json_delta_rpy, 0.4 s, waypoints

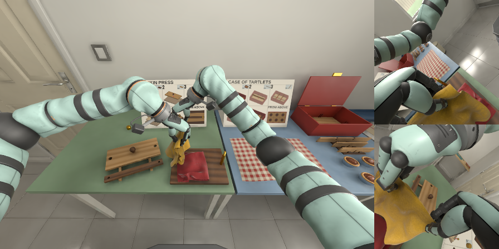R 531 26 237, 0 0 -100, -1 100 0, 0, tips 13 30 105, 20 42 105, 4 41 106. L 432 25 237, 1 0 -100, 0 100 0, 0, tips 13 -30 104, 20 -42 105, 5 -41 105. Base. Head 0 34. Camera 151 3 571, 74 0 -67, 0 -100 0

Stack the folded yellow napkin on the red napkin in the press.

{"right": {"position": {"x": 0.2, "y": -4.4, "z": -95.3}, "rotation": {"roll": 0.4, "pitch": 0.2, "yaw": -0.4}, "thumb": {"thumb_x": 1.3, "thumb_y": 12.4, "thumb_z": -3.8}, "index": {"index_x": -1.4, "index_y": -5.0, "index_z": -1.9}, "middle": {"middle_x": -0.2, "middle_y": -5.5, "middle_z": -2.8}}, "left": {"position": {"x": -0.4, "y": -3.8, "z": -94.8}, "rotation": {"roll": 0.1, "pitch": 0.5, "yaw": -0.4}, "thumb": {"thumb_x": 1.0, "thumb_y": -8.3, "thumb_z": -2.4}, "index": {"index_x": -1.1, "index_y": 3.5, "index_z": -1.4}, "middle": {"middle_x": 0.3, "middle_y": 3.2, "middle_z": -2.5}}, "base": {"forward": 0.0, "left": 0.1, "turn_left": 0.0}, "head": {"pan": 0.0, "tilt": -0.2}}
